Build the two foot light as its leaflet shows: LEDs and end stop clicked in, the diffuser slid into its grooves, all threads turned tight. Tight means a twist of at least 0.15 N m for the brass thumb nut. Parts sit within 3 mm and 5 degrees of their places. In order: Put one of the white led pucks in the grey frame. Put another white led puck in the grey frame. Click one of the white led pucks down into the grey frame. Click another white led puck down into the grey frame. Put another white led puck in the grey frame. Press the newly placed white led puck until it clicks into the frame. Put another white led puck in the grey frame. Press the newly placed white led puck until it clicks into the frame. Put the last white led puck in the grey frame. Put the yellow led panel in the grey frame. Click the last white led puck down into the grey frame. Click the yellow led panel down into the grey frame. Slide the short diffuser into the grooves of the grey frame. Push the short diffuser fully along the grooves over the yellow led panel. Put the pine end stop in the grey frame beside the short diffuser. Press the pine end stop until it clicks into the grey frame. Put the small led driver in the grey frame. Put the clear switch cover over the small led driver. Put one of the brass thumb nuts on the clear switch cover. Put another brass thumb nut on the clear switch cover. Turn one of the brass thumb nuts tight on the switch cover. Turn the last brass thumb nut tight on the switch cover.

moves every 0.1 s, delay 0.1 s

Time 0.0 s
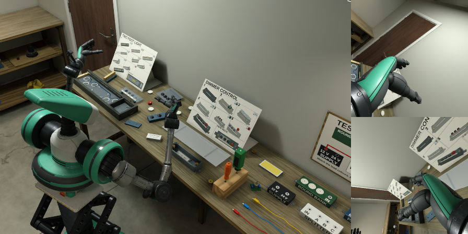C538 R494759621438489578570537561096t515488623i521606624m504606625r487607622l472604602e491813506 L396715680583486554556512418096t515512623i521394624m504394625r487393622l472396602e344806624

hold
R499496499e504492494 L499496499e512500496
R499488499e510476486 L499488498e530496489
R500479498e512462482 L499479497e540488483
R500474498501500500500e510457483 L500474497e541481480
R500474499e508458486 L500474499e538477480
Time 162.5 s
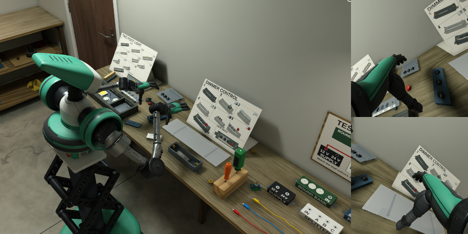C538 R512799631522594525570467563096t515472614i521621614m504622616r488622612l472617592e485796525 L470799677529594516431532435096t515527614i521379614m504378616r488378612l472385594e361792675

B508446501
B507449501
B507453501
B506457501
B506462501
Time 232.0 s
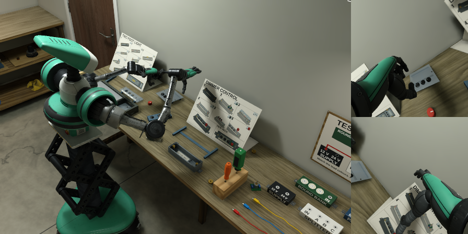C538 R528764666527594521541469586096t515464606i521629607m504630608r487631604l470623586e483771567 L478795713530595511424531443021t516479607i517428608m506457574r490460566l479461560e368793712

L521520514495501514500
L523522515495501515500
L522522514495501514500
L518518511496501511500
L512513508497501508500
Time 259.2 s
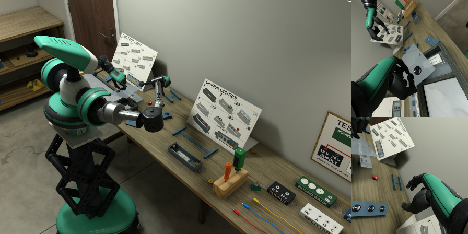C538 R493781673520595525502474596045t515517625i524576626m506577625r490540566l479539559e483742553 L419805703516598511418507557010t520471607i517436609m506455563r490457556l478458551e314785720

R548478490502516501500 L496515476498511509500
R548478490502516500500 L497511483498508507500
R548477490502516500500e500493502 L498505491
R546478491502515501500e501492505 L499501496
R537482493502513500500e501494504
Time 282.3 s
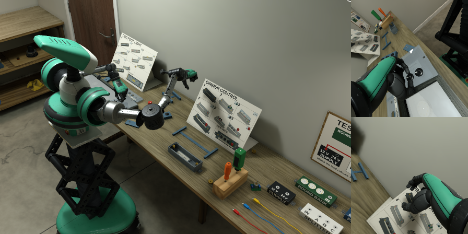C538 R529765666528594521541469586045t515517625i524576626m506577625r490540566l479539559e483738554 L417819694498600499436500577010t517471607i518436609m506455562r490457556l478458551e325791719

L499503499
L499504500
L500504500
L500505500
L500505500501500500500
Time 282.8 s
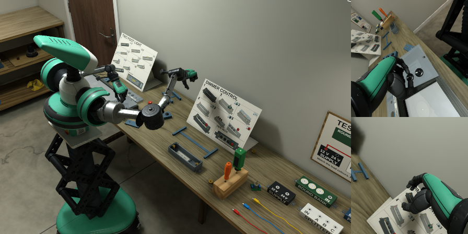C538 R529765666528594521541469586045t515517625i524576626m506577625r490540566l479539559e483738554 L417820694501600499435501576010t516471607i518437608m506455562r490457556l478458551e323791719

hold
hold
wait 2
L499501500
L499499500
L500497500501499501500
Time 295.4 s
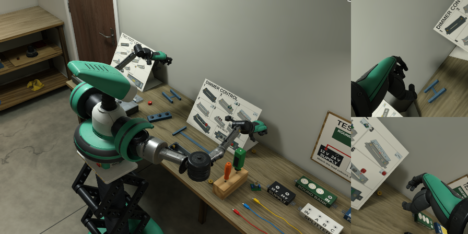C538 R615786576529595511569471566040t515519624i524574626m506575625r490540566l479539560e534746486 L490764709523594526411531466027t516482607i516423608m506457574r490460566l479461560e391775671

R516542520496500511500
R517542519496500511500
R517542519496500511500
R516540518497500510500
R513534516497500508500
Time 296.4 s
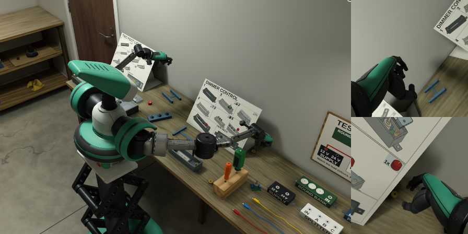C538 R627819591500600500573500568040t515519624i524574626m506575625r490540566l479539560e542757526 L490765710523594526411531466027t516482607i516423608m506457574r490460566l479461560e391775671

hold
hold
hold
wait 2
R500499500
hold
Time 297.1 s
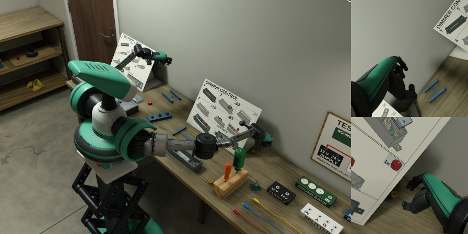C538 R627819591500600500573500568040t515519624i524574626m506575625r490540566l479539560e542756525 L490764710523594526411531466027t516482607i516423608m506457574r490460566l479461560e391775671

hold
hold
R495506504
R490513509e500500500
R487518511499500500500
R488518511
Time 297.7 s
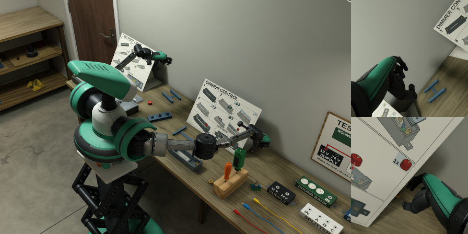C538 R624823593500600500573500568040t515519624i524574626m506575625r490540566l479539560e542757525 L490764710523594526411531466027t516482607i516423608m506457574r490460566l479461560e391775671

R491519508
R496517504
R498514501
R499510500
R500505500
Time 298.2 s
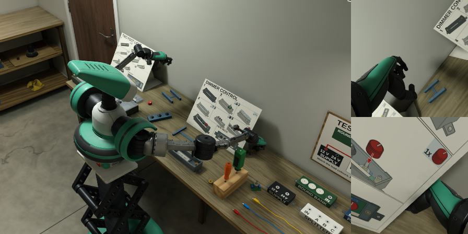C538 R621831596500600500574500568040t515519624i524574626m506575625r490540566l479539560e542760527 L490765710523594526411531466027t516482607i516423608m506457574r490460566l479461560e391775671

Rt500501500i500501500
hold
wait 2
R500501499t500503500i500497500m500497500
R500499499t500505500i500495500m500495500
Rt500505500m500495500
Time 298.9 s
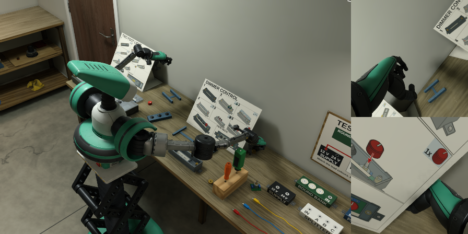C538 R621831596500600500574500568038t515520624i523573625m506573625r490540566l479539560e542760528 L490765710523594526411531466027t516482607i516423608m506457574r490460566l479461560e391775671

Rt500505500i500495500m500495500
Rt500504500i500495500m500495500
Rt500504500i500495500m500495500
R500499500t500505500i500495500m500495500
Rt500505500i500495500m500495500
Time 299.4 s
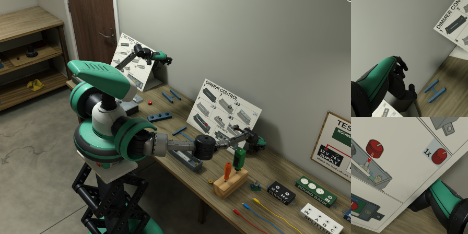C538 R621831596500600500573500568023t515527624i523564626m506565625r490540566l479539560e542760527 L490764710523594526411531466027t516482607i516423608m506457574r490460566l479461560e391775671

Rt500500499i500494500m500498500
Rt500504499i500498499
Rt501510497i499498498m500497498r500500498l500500498
Rt501514497i499497498m500495498r500500497l501500497
R500499500t501510498m500496498r500500497
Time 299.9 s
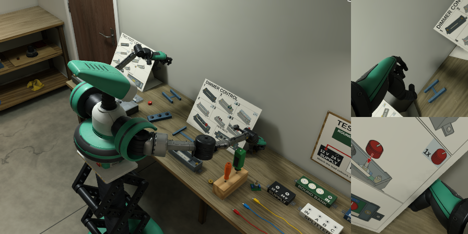C538 R621831596500600500574500568019t515529624i524562625m507563625r490540565l478539559e542760527 L490764710523594526411531466027t516482607i516423608m506457574r490460566l479461560e391775671

R500494499t501508498r500500497l501501497
R501487498r500500497
R505478494r500500497l500500498
R508471491r500500497l500500498
R509471489
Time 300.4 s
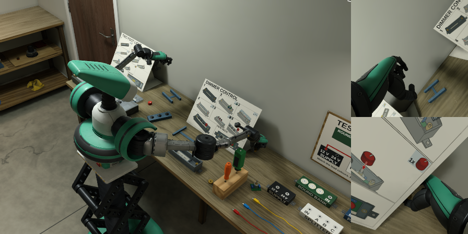C538 R622824595500600500574500568018t515529624i524562625m507563625r490540560l479539555e542758525 L490765710523594526411531466027t516482607i516423608m506457574r490460566l479461560e391775671

R508475491r500501497l500501498
R505485494
hold
Rr499501499l500501499
hold
hold
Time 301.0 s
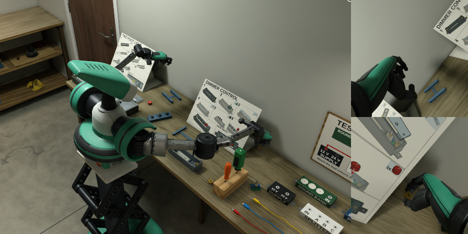C538 R625816591500600500574500568018t515529624i524562625m507563625r490542557l478541552e543754523 L490765710523594526411531466027t516482607i516423608m506457574r490460566l479461560e391775671

Rr500501499l500501499
hold
Lt501502504i500497506m500500504
Lt502509512i501488514m499495522
Lt501519516i504478515m498476541
Lt499525511i506478509m500446543
Lt499519504i506486502m501446525
Lt498510500i504495500
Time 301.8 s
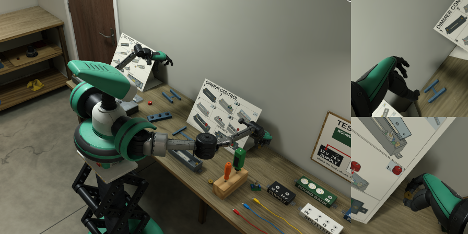C538 R625816592500600500574500568018t515529624i524562625m507563625r490543556l478542551e543754523 L490765710523594526411531466071t517502624i520400625m504431619r490460566l479461560e391775671

Lm501485500
Lt499501500
R500497500 L500500498t500496501i500505501m500504500
R499486500501498499500 L503501489t500491501i500511501m500511500
R498473500502497497500e501487486 L507503477499500499500t500487501i500512501m500511500
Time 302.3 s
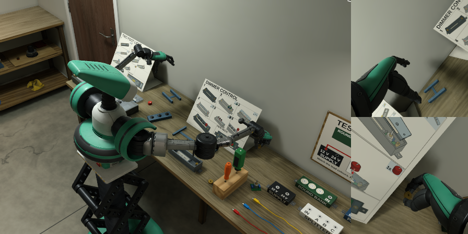C538 R625816592500600500574500568018t515529624i524562625m507563625r490543556l478542551e543754523 L490765709523594526411531466096t515511623i523396625m506396626r490460566l479461560e391775671

R498458499502496496500e500480483 L511504464498501498500t500488501i500511500m500512500
R497448499502495495500 L514506455497501498500i500511500m500512500
R497443499503495495500 L515505451497500499500i500510500m500512500
R497444499503495495500 L515507450497500499500t500498498i500510500m500512500
R496444500503495494500 L516507450497501498500t500494499i500510500m500505500
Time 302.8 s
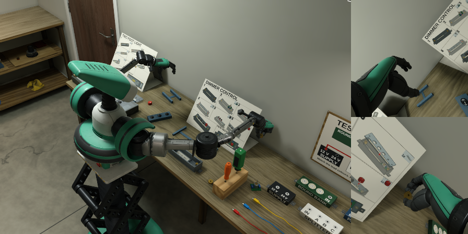C538 R624793592508600504568492573018t515529624i524562625m507563625r490543556l478542551e543746515 L496767690525594522412532465064t515496625i523416626m506416626r490460566l479461560e394779670

R493444502503494494500t500510498m499495498e497483489 L516507451496501498500t500491500i500505500m500506500
R489445503503494494500m499494498e496483488 L515506451496501499500t500489500i500504500
R482449505504494494500e496487486 L515506451496501499500t500497500i500504499m500503499
R470462509503494494500e495492481 L515507450497501499500t501484497i500510498m500510497r500500498l500500498
R458478514503493495500e494498477 L516507450497501498500t499497500i501500500m501500500r499500500l499500500
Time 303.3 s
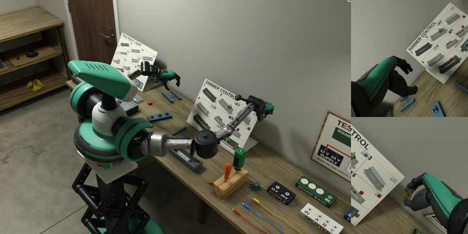C538 R620764593518598512558480579018t515529624i524562625m506563625r490543556l478542551e541738508 L505771664528595516412532464044t516485625i523426626m506425625r490460566l479461560e405784666

R451490518502494496500t500511497i499495499e494500479 L516506451496501498500t500492499i500501500m500502500l500499500
R448497519502495496500t500512496m500494497e494500481 L515506451496501499500t499503501i500495501m500495501l500500501
R447502519502494496500 L515507451496501499500r500500501
R450505518502494497500i499494498m500493497 L516507451496501499500
R463514513501495498500 L516507450496501499500
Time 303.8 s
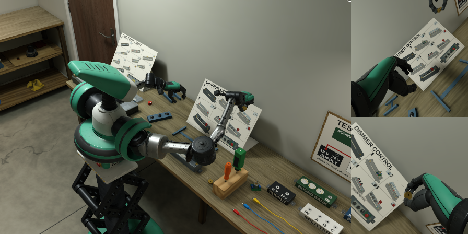C538 R595758602526595518547471583018t515530624i523562625m506563625r490543556l478542551e538737497 L514775637531595510413532463037t515479624i524427625m506426625r490460566l478461560e420788660

R478519507501497498500 L516506450496501499500t500501500
R491514503 L516506451496501499500e528495484
R498505501500499500500 L516506451497501499500e526483493
L515507452497500499500e526481492
L514507453496500499500e526490483
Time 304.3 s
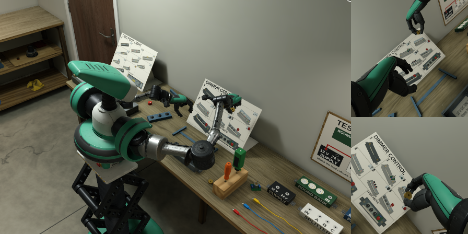C538 R584765606528594521542469585017t515529624i523561625m506563625r490543556l478542551e537740494 L523778610533594503413531463040t515481624i524426626m506425625r490460566l478461560e435786651

L511505461496501500500
L509503472
L505501486
L501501496
hold
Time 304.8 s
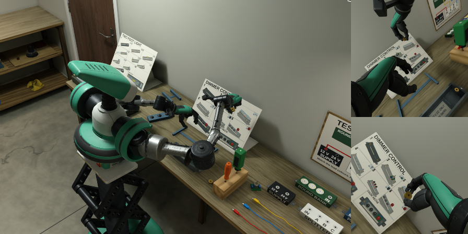C538 R584765606527594521542469585017t515529624i523561625m506563625r490543556l478542551e537740495 L529781592533594499413530462040t515481624i524426626m506425625r490460566l478461560e445784643

hold
hold
hold
B499499500
B498494500
B495487500
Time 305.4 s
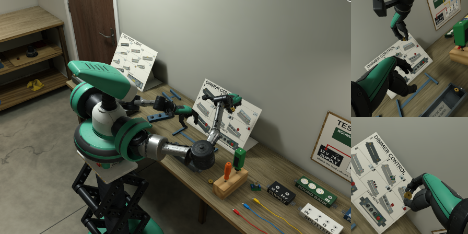C538 R584765606527594521542469585017t515529624i523561625m506563625r490543556l478542551e537740494 L528781592533594498413530462040t515481624i524426626m506425625r490460566l478461560e445784643

B492480501
L501499496500500500500 B489474501
L501499496 B487468501
B486464501
L500500499 B485460501
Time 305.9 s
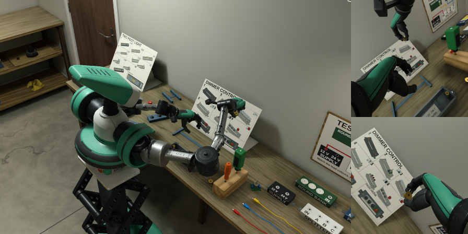C538 R588764595527594521542469585017t515529624i523561625m506563625r490543556l478542551e542740483 L533781581533594498413530461040t515481624i524426626m506425625r490460566l478461560e449784632

B484458501
B483457501
B483457501
B483458501
B484460501
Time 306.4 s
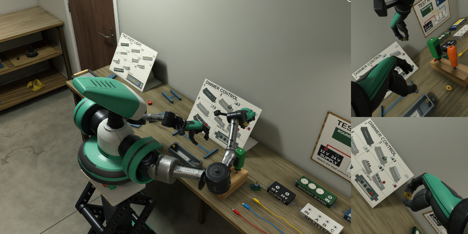C538 R597765573527594521541469586017t515529624i523561625m506563625r490543556l478542551e551740461 L541781559533594498413530461040t515481624i524426626m506425625r490460566l478461560e458784609

B485464501
B487468501
B490473500
B492479500
B494486500
